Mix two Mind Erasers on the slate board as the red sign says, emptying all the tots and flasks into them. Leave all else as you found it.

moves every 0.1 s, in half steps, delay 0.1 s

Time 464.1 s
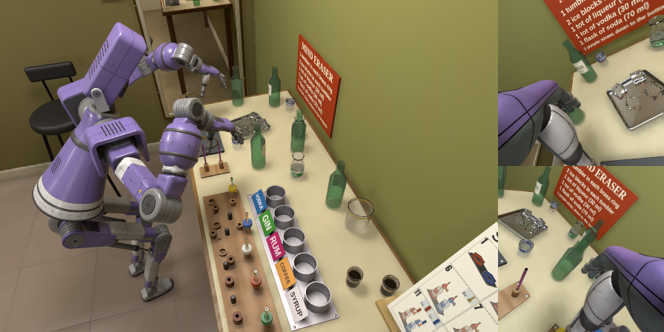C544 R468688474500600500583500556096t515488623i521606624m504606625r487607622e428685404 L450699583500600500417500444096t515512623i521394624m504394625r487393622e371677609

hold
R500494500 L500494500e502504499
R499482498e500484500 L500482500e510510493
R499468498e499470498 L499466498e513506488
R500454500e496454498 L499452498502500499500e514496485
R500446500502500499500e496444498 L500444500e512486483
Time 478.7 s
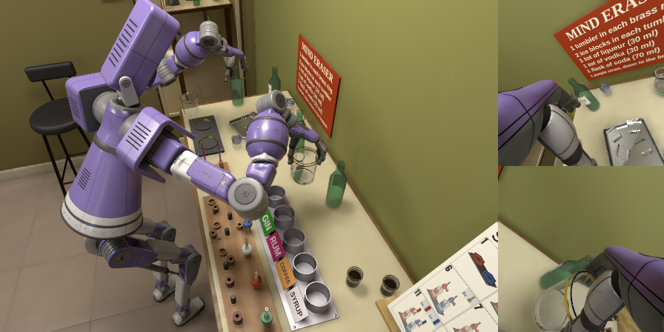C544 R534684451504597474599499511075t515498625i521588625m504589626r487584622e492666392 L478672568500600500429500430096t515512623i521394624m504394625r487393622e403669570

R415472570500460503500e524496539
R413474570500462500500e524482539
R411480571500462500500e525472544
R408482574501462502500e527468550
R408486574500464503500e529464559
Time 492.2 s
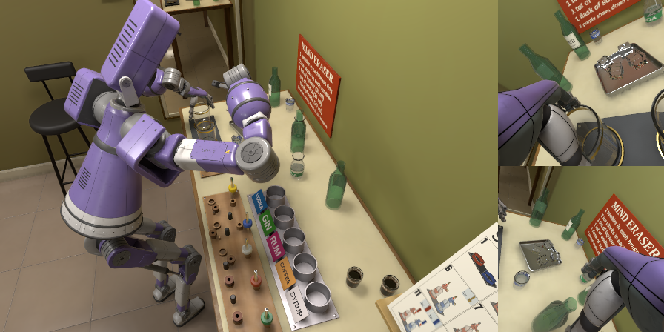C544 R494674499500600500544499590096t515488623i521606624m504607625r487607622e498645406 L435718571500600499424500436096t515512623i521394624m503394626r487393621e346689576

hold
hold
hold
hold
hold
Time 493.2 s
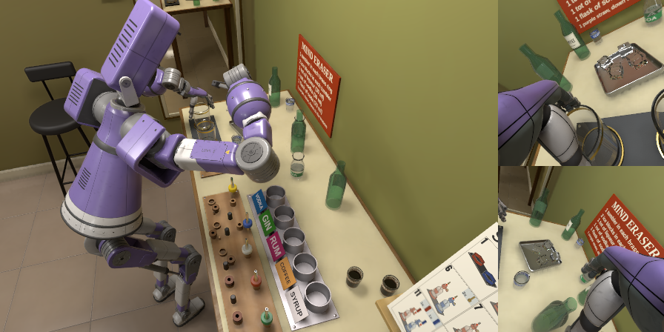C544 R494674499500600500544499590096t515488623i521606624m504607625r487607622e498645406 L435718571500600499424500436096t515512623i521394624m503394626r487393621e346689576

hold
hold
hold
hold
hold
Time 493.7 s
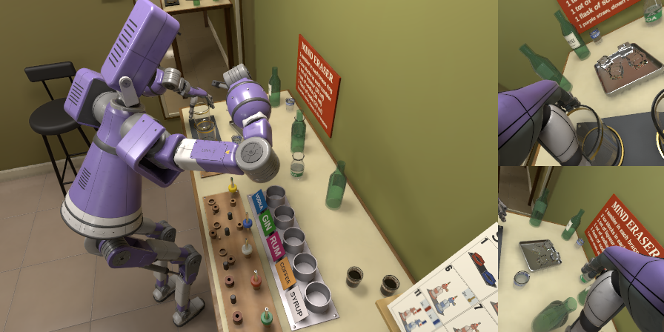C544 R494674499500600500544499590096t515488623i521606624m504607625r487607622e498645406 L435718571500600499424500436096t515512623i521394624m503394626r487393621e346689576

hold
hold
hold
hold
hold
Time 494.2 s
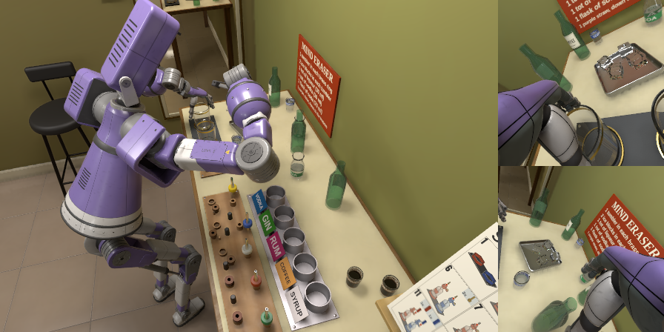C544 R494674499500600500544499590096t515488623i521606624m504607625r487607622e498645406 L435718571500600499424500436096t515512623i521394624m503394626r487393621e346689576

hold
hold
hold
hold
hold
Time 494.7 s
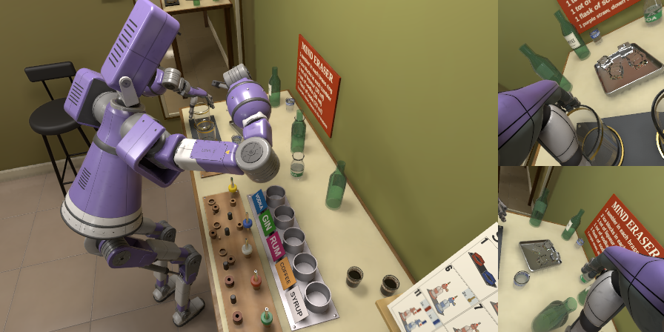C544 R494674499500600500544499590096t515488623i521606624m504607625r487607622e498645406 L435718571500600499424500436096t515512623i521394624m503394626r487393621e346689576

hold
hold
hold
hold
hold
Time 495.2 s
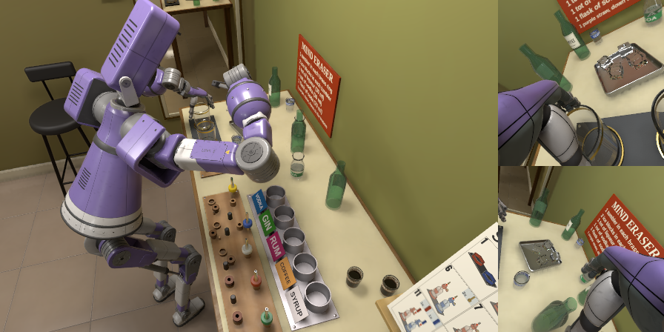C544 R494674499500600500544499590096t515488623i521606624m504607625r487607622e498645406 L435718571500600499424500436096t515512623i521394624m503394626r487393621e346689576

hold
hold
hold
hold
hold
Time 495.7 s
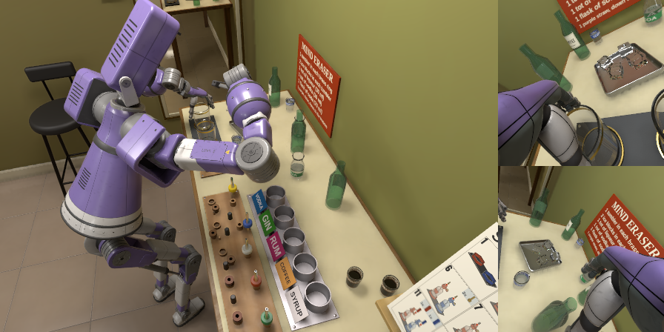C544 R494674499500600500544499590096t515488623i521606624m504607625r487607622e498645406 L435718571500600499424500436096t515512623i521394624m503394626r487393621e346689576

hold
hold
hold
hold
hold
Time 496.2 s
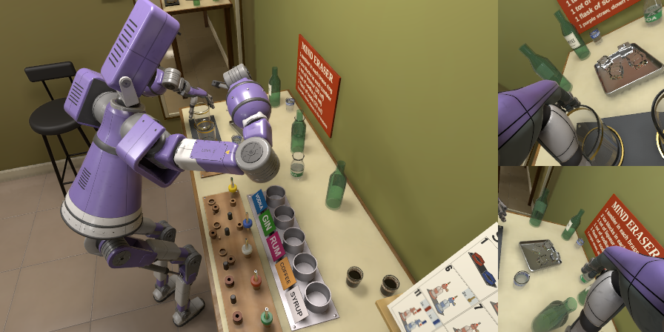C544 R494674499500600500544499590096t515488623i521606624m504607625r487607622e498645406 L435718571500600499424500436096t515512623i521394624m503394626r487393621e346689576

hold
hold
hold
hold
hold
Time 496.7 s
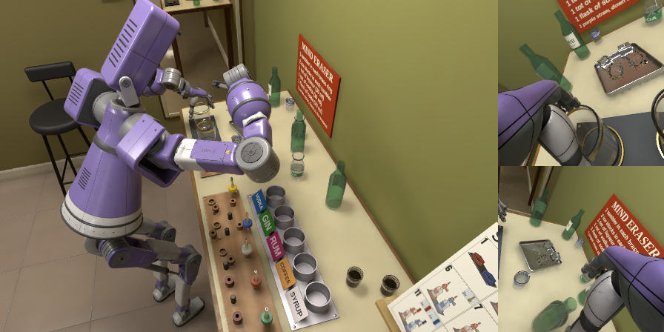C544 R494674499500600500544499590096t515488623i521606624m504607625r487607622e498645406 L435718571500600499424500436096t515512623i521394624m503394626r487393621e346689576

hold
hold
hold
hold
hold
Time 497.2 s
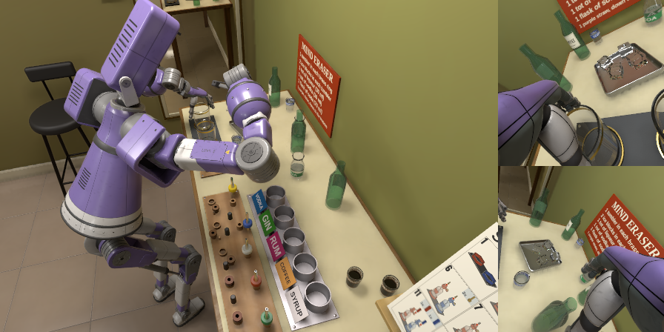C544 R494674499500600500544499590096t515488623i521606624m504607625r487607622e498645406 L435718571500600499424500436096t515512623i521394624m503394626r487393621e346689576

hold
hold
hold
hold
hold
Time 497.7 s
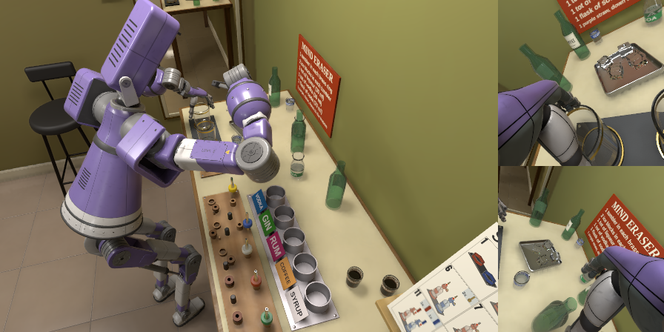C544 R494674499500600500544499590096t515488623i521606624m504607625r487607622e498645406 L435718571500600499424500436096t515512623i521394624m503394626r487393621e346689576

hold
hold
hold
hold
hold
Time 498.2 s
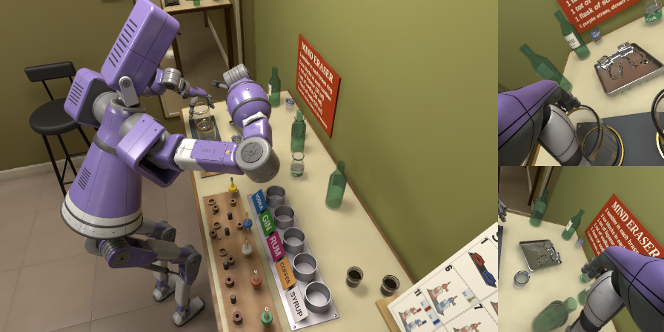C544 R494674499500600500544499590096t515488623i521606624m504607625r487607622e498645406 L435718571500600499424500436096t515512623i521394624m503394626r487393621e346689576

hold
hold
hold
hold
L500492500
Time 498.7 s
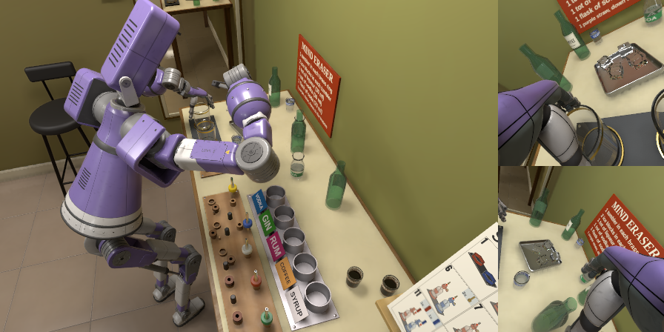C544 R494674499500600500544499590096t515488623i521606624m504607625r487607622e498645406 L435718571500600499424500436096t515512623i521394624m503394626r487393621e346689576

L500480500
L500464500
L500456500e513478510
L500462500
L500474500
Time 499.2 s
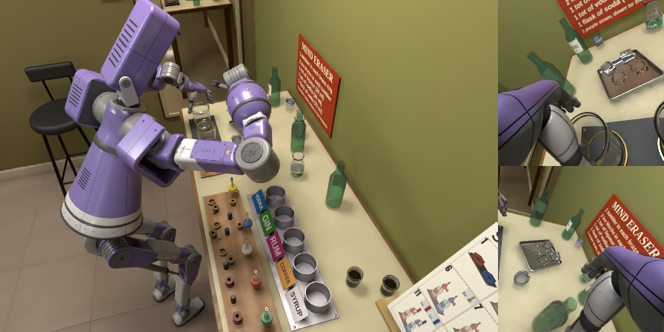C544 R494674499500600500544499590096t515488623i521606624m504607625r487607622e498645406 L435711571500600500424500436096t515512623i521394624m503394626r487393621e347687578

L500486500
hold
hold
hold
hold
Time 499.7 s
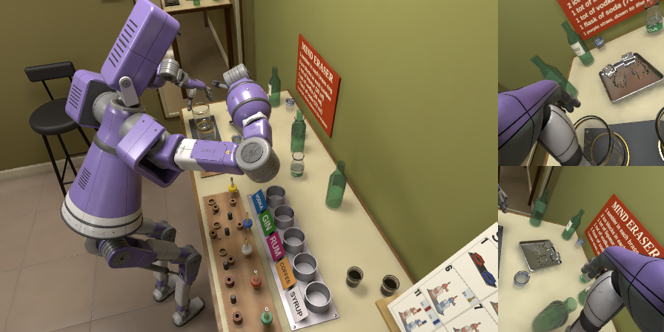C544 R494674499500600500544499590096t515488623i521606624m504607625r487607622e498645406 L435708571500600499424500436096t515512623i521394624m503394626r487393621e348685578

hold
hold
Li501500500m501500500r500507501
Lr501536498
Li502500500m502500500r502562473
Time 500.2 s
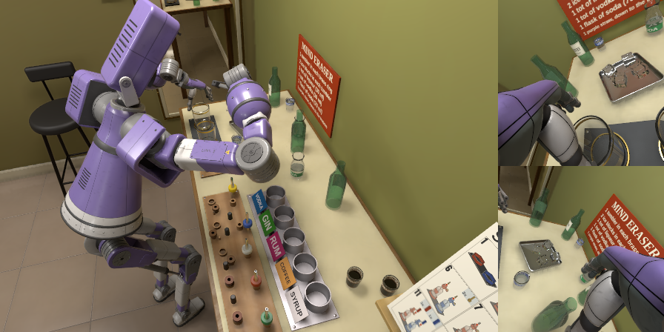C544 R494674499500600500544499590096t515488623i521606624m504607625r487607622e498645406 L435708571500600499424500436096t515512623i522394624m504394626r487399622e348685578

Lm502500500r503553452
Lr502526451
Lr501505475
Lr500501493
Lr500500496
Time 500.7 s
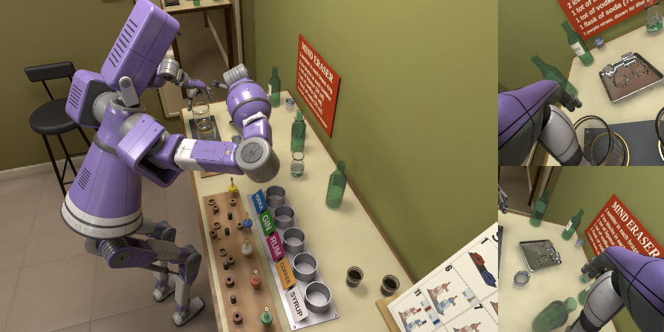C544 R494674499500600500544499590096t515488623i521606624m504607625r487607622e498645406 L435708571500600499424500436096t515512623i523396625m506394626r490460570e348685578

hold
hold
L510494500500502500500t500492502i501502501m500503500
L520488500501508502500t500486502i501508501m500508500
L543484501501516502500t499484501i500511500m500511500
